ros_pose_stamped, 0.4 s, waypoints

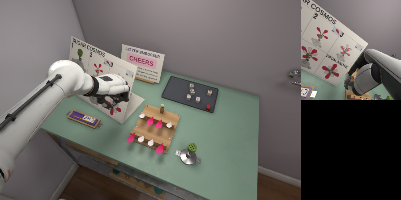R 556 119 1054, 2 -1 -100, 96 -29 2, 10, tips 21 43 177, 22 86 178, 10 64 92, -15 60 82, -31 59 75. Base. Camera 194 -188 1634, 58 23 -78, 37 -93 0
pose: {position: {x: 0.5561, y: 0.1193, z: 1.0535}, orientation: {x: 0.804, y: 0.594, z: 0.004, w: 0.011}}
gripper: {position: 0.0105}
thumb: {thumb_x: 0.0214, thumb_y: 0.0432, thumb_z: 0.1766}
index: {index_x: 0.0221, index_y: 0.0861, index_z: 0.1782}
middle: {middle_x: 0.0095, middle_y: 0.0638, middle_z: 0.0919}
ring: {ring_x: -0.0145, ring_y: 0.0596, ring_z: 0.0820}
little: {little_x: -0.0309, little_y: 0.0588, little_z: 0.0745}
base: {forward: 0.0000, left: 0.0000, turn_left: 0.000}

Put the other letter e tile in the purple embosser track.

pose: {position: {x: 0.5173, y: 0.2545, z: 1.0086}, orientation: {x: 0.733, y: 0.680, z: 0.003, w: 0.000}}
gripper: {position: 0.0000}
thumb: {thumb_x: 0.0222, thumb_y: 0.0496, thumb_z: 0.1756}
index: {index_x: 0.0229, index_y: 0.0796, index_z: 0.1765}
middle: {middle_x: 0.0094, middle_y: 0.0634, middle_z: 0.0920}
ring: {ring_x: -0.0148, ring_y: 0.0600, ring_z: 0.0818}
little: {little_x: -0.0304, little_y: 0.0587, little_z: 0.0745}
base: {forward: 0.0000, left: -0.0001, turn_left: 0.000}
